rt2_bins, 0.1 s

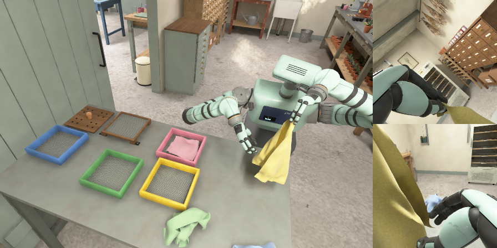R 540 -116 242, 0 77 -64, 100 0 0, 32, tips 12 17 104, 18 62 105, 3 62 105. L 557 -26 417, 52 -24 -82, -74 34 -57, 0, tips 12 -35 105, 19 -41 105, 4 -41 105. Base. Camera 1230 -201 858, -74 -22 -63, -32 94 4

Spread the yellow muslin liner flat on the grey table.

0 128 128 128 128 128 128 145 128 128 128 128 128 128 128 128 128 128 128 128 128 128 128 255 128 128 128 128 128 128 128 128 128 128 128 128
